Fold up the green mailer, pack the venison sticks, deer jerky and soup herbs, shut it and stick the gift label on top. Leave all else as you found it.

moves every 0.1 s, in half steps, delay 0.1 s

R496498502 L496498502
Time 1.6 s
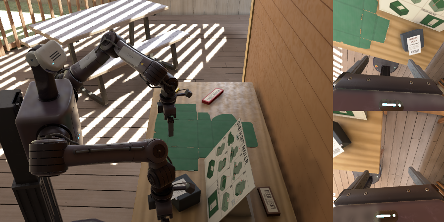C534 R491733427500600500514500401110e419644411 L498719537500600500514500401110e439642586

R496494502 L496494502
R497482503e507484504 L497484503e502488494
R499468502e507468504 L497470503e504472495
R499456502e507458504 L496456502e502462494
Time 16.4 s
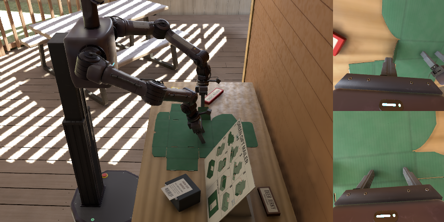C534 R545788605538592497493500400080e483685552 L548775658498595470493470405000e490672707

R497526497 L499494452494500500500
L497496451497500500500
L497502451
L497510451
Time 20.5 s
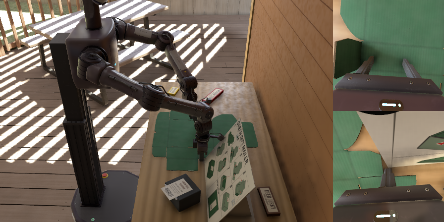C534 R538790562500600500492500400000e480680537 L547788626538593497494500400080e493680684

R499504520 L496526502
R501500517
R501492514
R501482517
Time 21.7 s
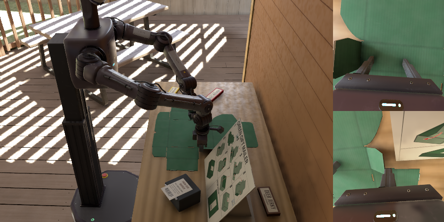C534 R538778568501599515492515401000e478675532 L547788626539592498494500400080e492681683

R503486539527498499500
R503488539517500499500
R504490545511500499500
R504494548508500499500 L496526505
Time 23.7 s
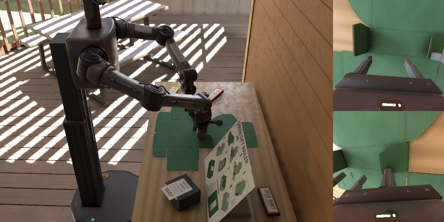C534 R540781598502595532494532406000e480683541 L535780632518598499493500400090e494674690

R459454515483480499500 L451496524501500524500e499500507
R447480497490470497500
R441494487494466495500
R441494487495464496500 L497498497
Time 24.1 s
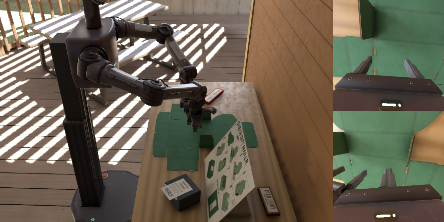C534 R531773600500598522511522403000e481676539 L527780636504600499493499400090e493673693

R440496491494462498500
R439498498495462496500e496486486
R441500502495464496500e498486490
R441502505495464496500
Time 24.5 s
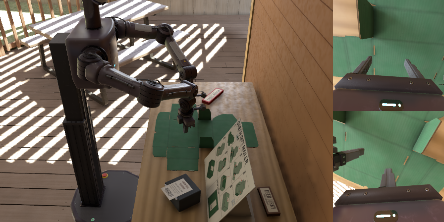C534 R518772598497598518538517409000e479673533 L526780635504600499493500400090e493673693

R441502505495464496500
R441504505495464496500
R441506508494464498500
R441504511494464498500
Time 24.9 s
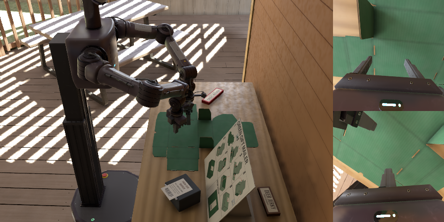C534 R505773599496599513562513423000e478671531 L526779635504600499493500400090e493673693

R443504512495464496500e507496511
R444506513495464496500e510494516
R446508517495464496500
R448508519495464496500
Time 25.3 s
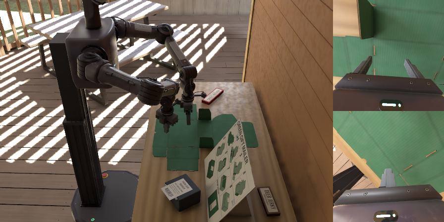C534 R493775602496600508581508443000e479671533 L526780635504600499493500400090e493673693

R448510522495464496500
R450510526495466496500 L495500496
R450512528495464496500 L482510469502500504500
R451512530495464496500 L468518445501500508500
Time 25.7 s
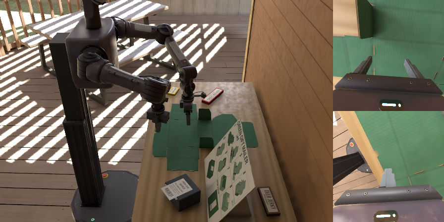C534 R482777607497600504594504467000e482672538 L526780635504600500493500400090e493674693

R451512530495464496500 L475512455
R456510528495466496500e516506550
R472506518497480497500e510500535 L497498500
hold
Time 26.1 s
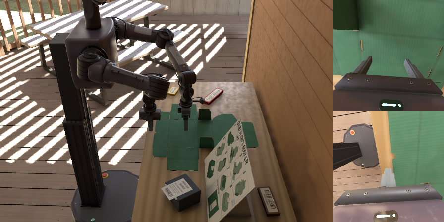C534 R473780613499600500600501492000e485674549 L522782627500600500493500400090e493677686

hold
hold
hold
hold
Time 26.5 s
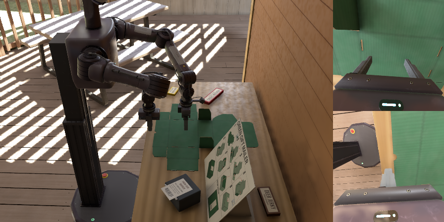C534 R473780613500600500600500493000e486674550 L522782627500600500493500400090e493677686

R499528502 L500512503502500501500
R502556501501498498500 L500526503
R501552498 L500534500
R503532497 L498532499
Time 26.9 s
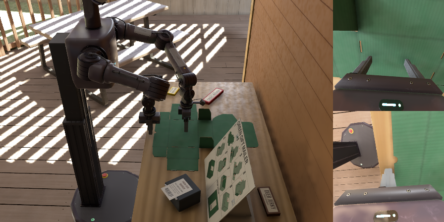C534 R473788613500600500600500494000e485678551 L522786627500600500493500400090e493679684

R507516498 L497532500
R511506499 L497528500
R518504500 L499532502
R524500499
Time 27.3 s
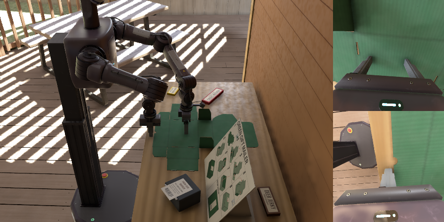C534 R473790613500600500600500494000e485680552 L523789627501600500493500400089e492681682

R523492498
R503502500500500500500 L503502500
hold
L503502500
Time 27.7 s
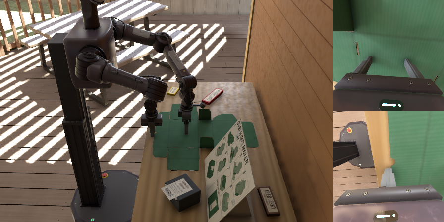C534 R475790613500600500600500494000e485680551 L523789627500600500493500400090e492682681

hold
hold
R503502500 L496504502
R504504498 L496510502
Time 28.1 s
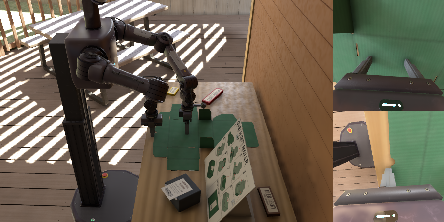C534 R475790613499600500600501494000e485680551 L524789627500600500493500400090e492681682

R504506498500502497500 L494516500
L493524502500500500500
R505506497500500497500 L493530502
R510506498 L493530502500500500500
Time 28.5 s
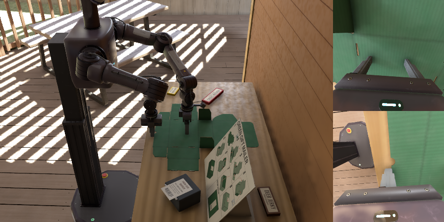C534 R475790613500600500600500493000e485680551 L524789627501600500493500400090e492682682

R517502496
R518494497
R518484497
R501502498500500500500 L501502498500500500500
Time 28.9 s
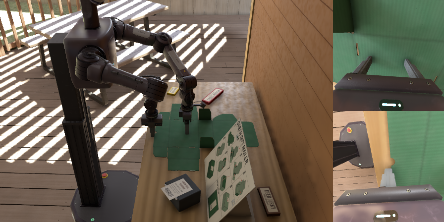C534 R476789613499600500600501494000e485680551 L524789627501600500493500400089e492682681

R499508502
hold
hold
hold
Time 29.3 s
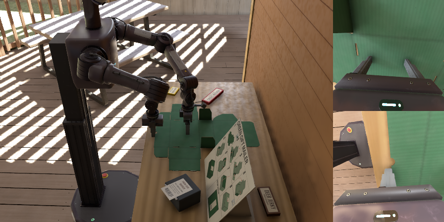C534 R476790612499600500600501494000e485680551 L524789626500600500494500400090e492682682

L496506502
L495512503
L493516502500498500500
L493520502500498503500
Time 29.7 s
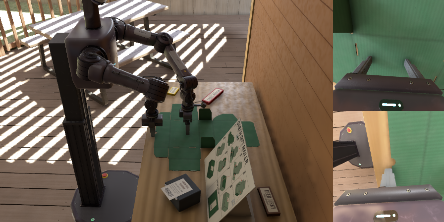C534 R476790613499600500600501494000e485680551 L524789626501600500494500400090e492682682

L493522502
hold
hold
R503502497
R505504494501498498500
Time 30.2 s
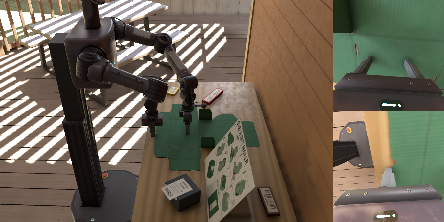C534 R476790613499600500600501494000e485680551 L524789626500600500494500400090e492682681

R508502494
R514500493
R514494496
R514484496 L492522504
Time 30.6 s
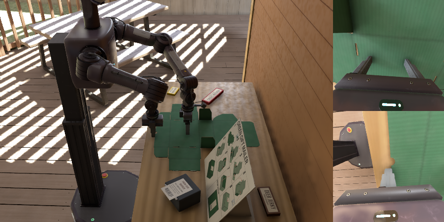C534 R477790612499600501600501495000e484680550 L524789626501600500494500400090e492682681

R514476499
R516472500
R518468500498502493500
R521466500497500487500
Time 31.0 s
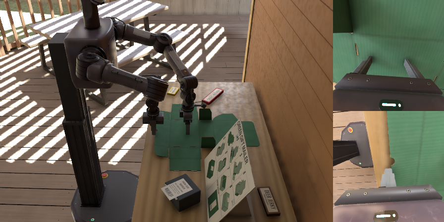C534 R477785612499600500600501495000e485677549 L525789626501600500494500400090e492682681

R525464498498500477500
R530466499500500469500e506474502
R533470499501500464500e506476508
R537474497501500464500
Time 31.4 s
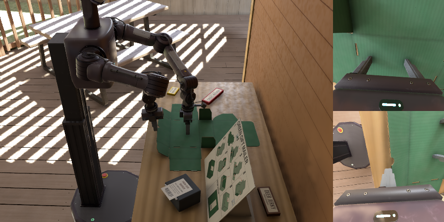C534 R481778612515599500599485495000e486673549 L525789626501600500494500400090e492682681

R542482491503500469500
R545490483508498472500
R552496473509498476500
R552496466511496481500
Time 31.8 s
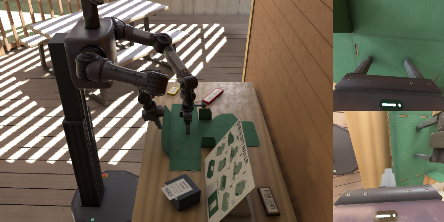C534 R488774610535593505594465495000e486670547 L525789626501600500494500400090e492682681

R551496464513494485500e467484415
R554498464514494486500e451500409
R554506470507498488500e462514434
R551512480501500490500e476524467
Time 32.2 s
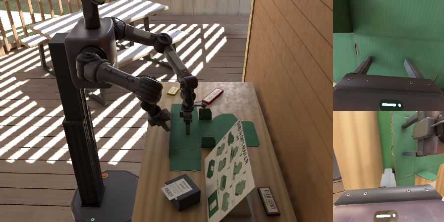C534 R499774603544589515590456495000e479668530 L525789626501600500494500400090e492682681

R545518490e486526486
R538520492e493520496
R528520495e500512503
R519516495e505504504
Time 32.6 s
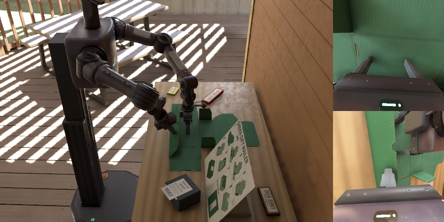C534 R507778602546587515588454496000e475673526 L525789626501600500494500400090e492682681

R511510496
R500504497
R468490504497502500500
R436480511495504503500
